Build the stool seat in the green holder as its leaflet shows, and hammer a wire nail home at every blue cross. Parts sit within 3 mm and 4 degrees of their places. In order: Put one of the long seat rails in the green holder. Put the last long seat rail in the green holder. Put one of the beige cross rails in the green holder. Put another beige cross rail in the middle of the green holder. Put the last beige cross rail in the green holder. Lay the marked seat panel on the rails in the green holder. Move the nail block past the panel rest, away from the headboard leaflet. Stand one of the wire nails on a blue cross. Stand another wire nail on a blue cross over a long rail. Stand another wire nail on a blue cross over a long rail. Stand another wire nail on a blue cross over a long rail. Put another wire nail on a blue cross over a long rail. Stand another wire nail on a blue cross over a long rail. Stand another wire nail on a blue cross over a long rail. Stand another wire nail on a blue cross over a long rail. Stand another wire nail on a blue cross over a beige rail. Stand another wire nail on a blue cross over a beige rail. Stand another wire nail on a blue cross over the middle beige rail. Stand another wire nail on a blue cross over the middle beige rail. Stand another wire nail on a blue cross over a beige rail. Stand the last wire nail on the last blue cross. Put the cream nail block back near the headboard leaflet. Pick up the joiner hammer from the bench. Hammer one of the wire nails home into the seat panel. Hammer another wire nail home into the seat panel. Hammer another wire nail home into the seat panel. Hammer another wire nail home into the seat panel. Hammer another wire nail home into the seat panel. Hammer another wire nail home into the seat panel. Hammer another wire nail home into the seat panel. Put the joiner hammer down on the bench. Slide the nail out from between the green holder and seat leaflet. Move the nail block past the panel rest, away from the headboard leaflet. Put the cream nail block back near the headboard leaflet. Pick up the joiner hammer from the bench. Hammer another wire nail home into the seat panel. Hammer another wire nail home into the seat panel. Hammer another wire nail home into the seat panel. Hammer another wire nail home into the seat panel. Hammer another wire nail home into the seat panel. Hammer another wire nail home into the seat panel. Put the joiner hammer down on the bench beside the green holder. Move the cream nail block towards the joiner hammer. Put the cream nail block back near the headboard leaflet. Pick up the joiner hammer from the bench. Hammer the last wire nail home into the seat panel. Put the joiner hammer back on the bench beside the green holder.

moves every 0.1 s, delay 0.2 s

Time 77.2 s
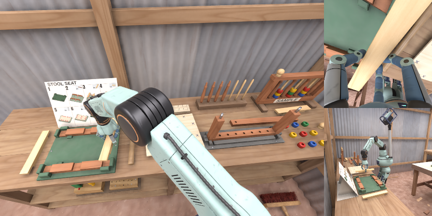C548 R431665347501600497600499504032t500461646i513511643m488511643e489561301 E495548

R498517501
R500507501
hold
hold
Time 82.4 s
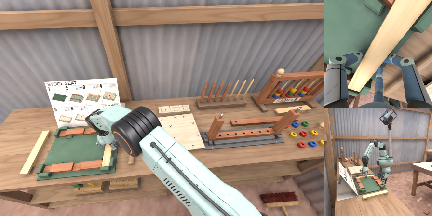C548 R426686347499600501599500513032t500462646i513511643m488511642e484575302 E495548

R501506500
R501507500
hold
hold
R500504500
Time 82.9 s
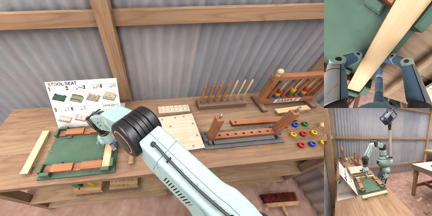C548 R425686348498600501599502513032t500462646i513511643m488511642e483576303 E495548

R500502500t500522493i501489498m502490497
R501501500t500508498i500497499m500496499
Rt500499500i501500500m499500500
Rt500497500i503501500m497501500
Rt500495500i505502500m495502500
Rt500491501i520509503m478509503
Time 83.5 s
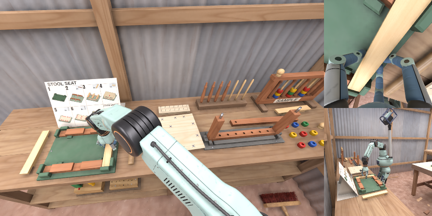C548 R426686347499600501599501513034t500460646i513512643m488512642e484575302 E495548

Rt500490501i521508504m477509504
Rt500490501i516506503m483506503
R499500500t500492501m491503502
R500491500t500501500i505501500m493502501
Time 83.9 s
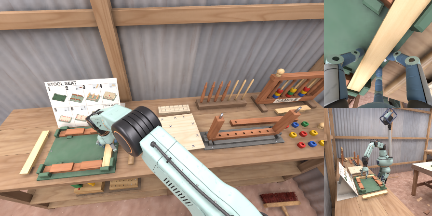C548 R426686348499600501599501513059t500454646i528519645m473518645e484575302 E495548

R500478500t500504500i505501500m493502501
R500465500t500501500i501500500m498500500
R500460499t500505500i492496499m508495499
R500464499t500505500i500501500m501500500
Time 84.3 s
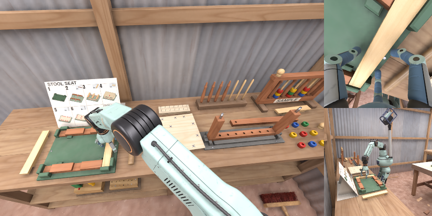C548 R426681348500600501599500513074t500449647i536521646m463521646e484572302 E495548

R500474500
R500487500t500502500i502501501m498502501
Rt500503500i503501501m498502501
Rm498501500
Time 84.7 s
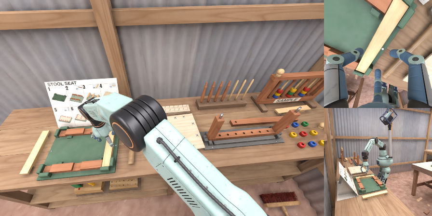C548 R426667347499600501599500513068t500454647i535520646m465520646e487562300 E495548

Rt500502500
hold
B500498500
B500496500
B500493500
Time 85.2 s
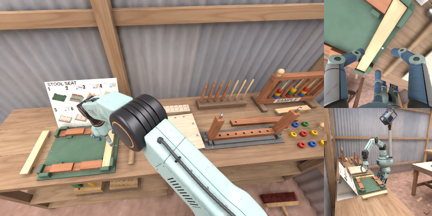C548 R426665347500600501599500513070t500457647i537521647m463521647e487562300 E495548

B500490500
B500486501
B501483501
B501481500
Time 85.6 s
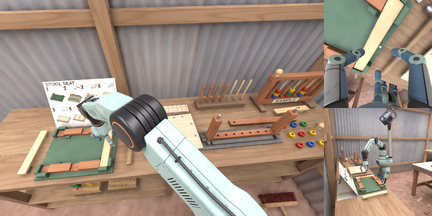C548 R426666347500600501599500513070t500457647i537521647m462522647e486562300 E495548

B500478500
B500476501
B501474501
B501471501
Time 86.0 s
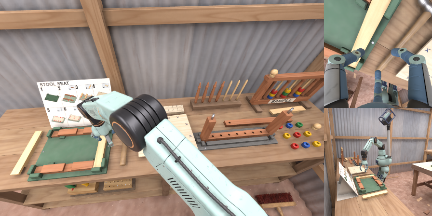C548 R426666347500600501599500513070t500457647i537521647m462522647e486562299 E495548

R500500501 B501469500
B501467500
B500466501
B500465501
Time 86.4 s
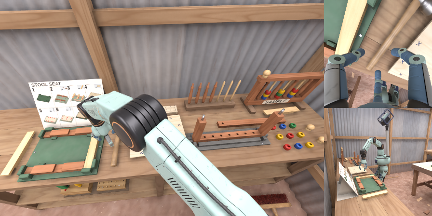C548 R426666347500600501599500513070t500457647i537521647m462522647e485562299 E495548

B501464501
B501463501
B501461501
B501461501
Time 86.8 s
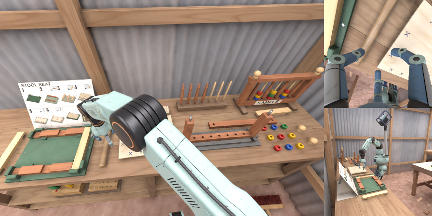C548 R426665347500600501599500513070t500457647i537521647m462522647e485562300 E495548

B501460501
B501461501
B501461501
B501461501
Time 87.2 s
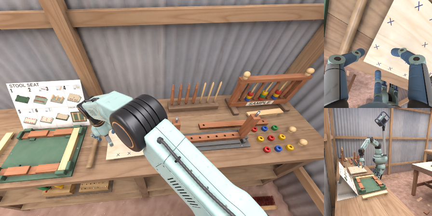C548 R426666347500600501599500513070t500457647i537521647m462522647e485562299 E495548

B501462501
B500464501
B500465501
B501466501
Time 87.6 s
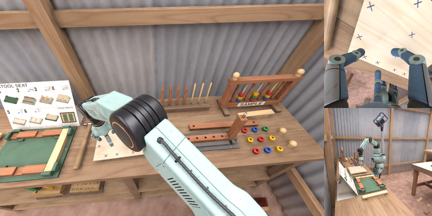C548 R426665347499600501599500513070t500457647i537521647m462522647e485562299 E495548

B501467500
B501469500
B501471501
B501474501
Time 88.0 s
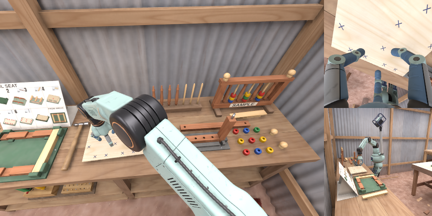C548 R426665347500600501599500513070t500457647i537521647m462522647e487562300 E495548

B500476501
B500478500
B500481500
B500483500
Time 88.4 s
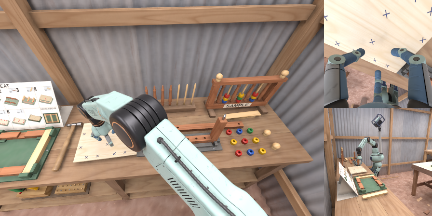C548 R426666347500600501599500513070t500457647i537521647m462522647e486562299 E495548

B500486501
B501490501
B501493500
B500495500
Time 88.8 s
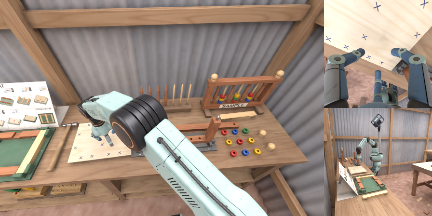C548 R426665347499600501599500513070t500457647i537521647m462522647e486562300 E495548

hold
hold
hold
hold
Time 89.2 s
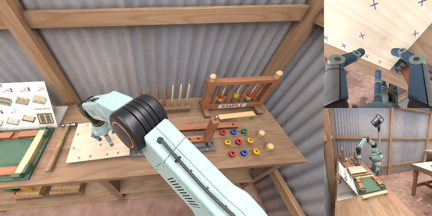C548 R426666347500600501599500513070t500457647i537521647m462522647e487562300 E495548

hold
hold
hold
R500498500
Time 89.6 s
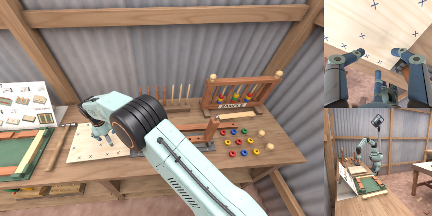C548 R426665347500600501599500513070t500457647i537521647m462522647e487562300 E495548

R500489500
R500477500
R500462500
R500451500
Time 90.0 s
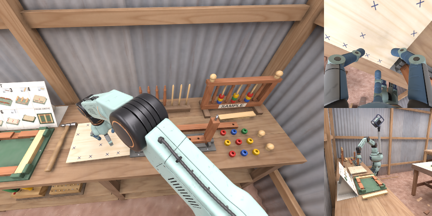C548 R426662347500600501599500513070t500457647i537521647m462522647e487561299 E495548

R500442500
R501438500
R510439502500502500500
R521444506500505500500
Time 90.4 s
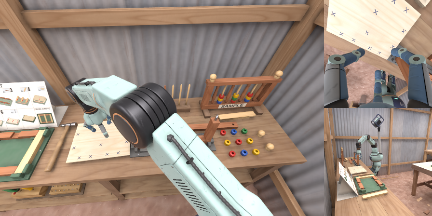C548 R426640347499600502599501513070t500457647i537521647m462522647e491551296 E495548

R538460510500508500500
R553477514500512500500
R560490516500513500500
R562497517500514501500
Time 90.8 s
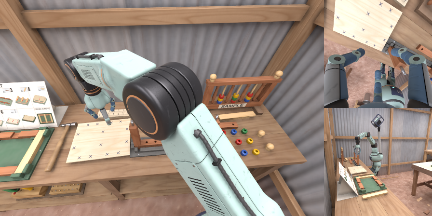C548 R438619351499600502600501504070t500457647i537521647m462521647e500538293 E495548

R563500517500514501500
R563500516500514500500
R562500516501513500500
R562500517501513500500
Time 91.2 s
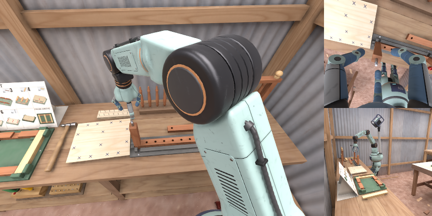C548 R465618358497600503598503482070t500457647i537521647m462522647e516527292 E495548

R563499517500514500500
R563500516500514500500
R562500516501514500500
R561500516501514500500
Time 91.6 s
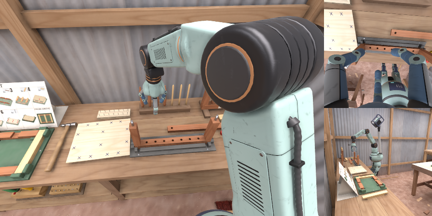C548 R493617366497600504593505462070t500457647i537521647m462521647e529521292 E495548

R562500517501514500500
R562500517501513500500
R562500516501513500500
R562500516501514500500
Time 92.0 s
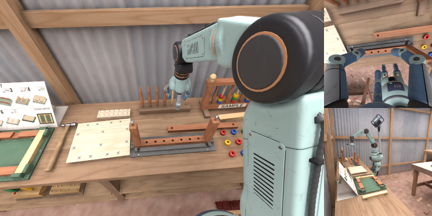C548 R517618373496600506584506446070t500457647i537521647m462522647e540519293 E495548

R561500516500514501500
R561500517500513501500
R562500517501513500500
R562500516501514500500
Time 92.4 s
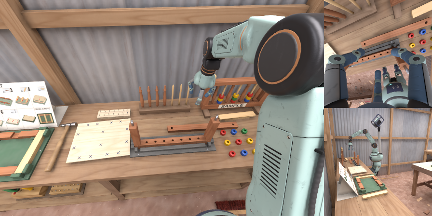C548 R547617381496600507569508428070t500457647i537521647m462522647e550521296 E495548

R562500516501514500500
R562500516501514500500
R562500517501514500500
R562501517501513500500
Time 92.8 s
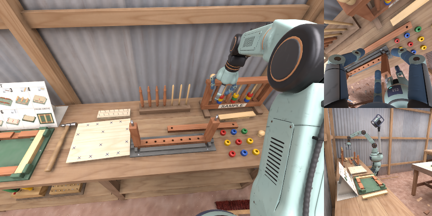C548 R575617389496600509552510415070t500457647i537521647m462521647e561525302 E495548

R562501517501513500500
R562501517501514500500
R561505516501514500500
R559513515501513500500
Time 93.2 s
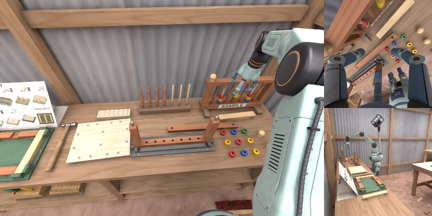C548 R602617397497599510534511406070t500457647i537521647m462522647e573535309 E495548

R547531513501510500500
R532548510501507500500
R516559505
R505563502
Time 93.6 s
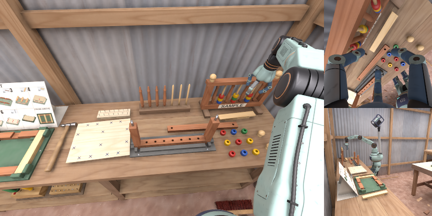C548 R625627403498599511517511402070t500457647i537521647m462521647e587554317 E495548

R500565501
R499564501
R499558500
R499550500
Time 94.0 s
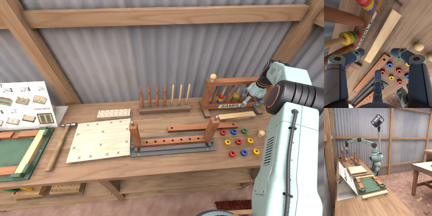C548 R628654404498599511515512402070t500457647i537521647m462522647e591567321 E495548

R499537500
R499525500
R500512500500501500500
R500504500
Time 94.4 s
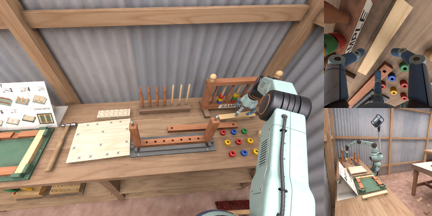C548 R628674404498599512515512402070t500457647i537521647m462522647e593578324 E495548

hold
hold
hold
R501509500
R501519500
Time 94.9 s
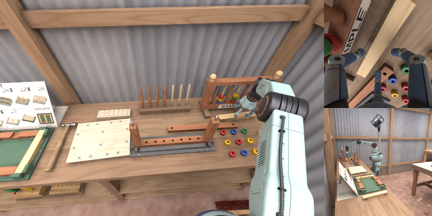C548 R628676404498599512514512402070t500457647i537521647m462522647e593580325 E495548

R501521501
R500518501
R500517500
R500515499
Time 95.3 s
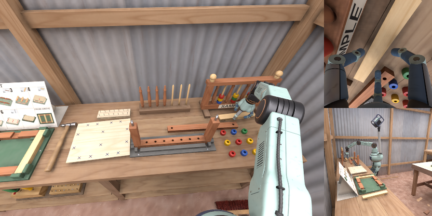C548 R628682404498599511514512402070t500457647i537521647m462522647e593585325 E495548

R500509500
hold
hold
Rt500505500i496497500m504498500
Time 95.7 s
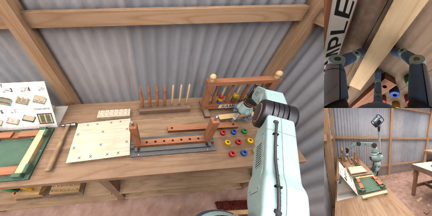C548 R628688404498599511514512402070t500457647i537522647m462522647e593590326 E495548

hold
Rt500505500i495497500m504498500
Rt500501500i495497500m504498500
Rt500502499i497499499
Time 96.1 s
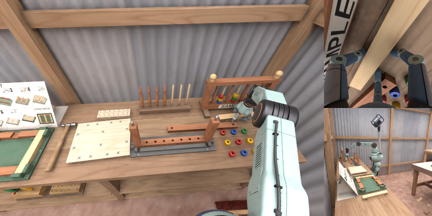C548 R628688404498599511514512402064t500461647i535520647m465520647e593590326 E495548

Rt500510498i489494497m511494497
Rt500519494i479488492m521488492
Rt500519494i479488491m521488491
Ri487489494m513489494
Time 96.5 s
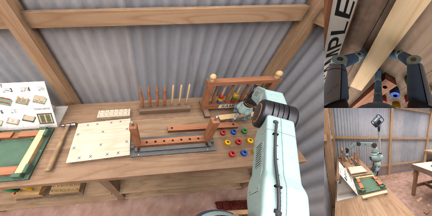C548 R628688404498599512514512402055t500463646i530517646m469518646e593590326 E495548

Rt500514496i498491498m501491499
Rt500515496i495491498m505492498
Rt500518494i492489496m508490496
Rt500520493i489488493m511488493
